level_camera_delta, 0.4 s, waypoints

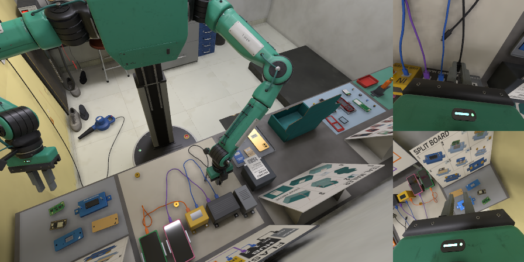R -436 611 221, 7 87 -49, -99 1 -14, 23. L 124 936 369, 7 99 -14, 90 0 45, 10. Base. Camera 1816, 2 82 57, 100 -2 0

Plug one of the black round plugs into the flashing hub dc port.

R500500500500500500500 L510503478500500500491 B500500500
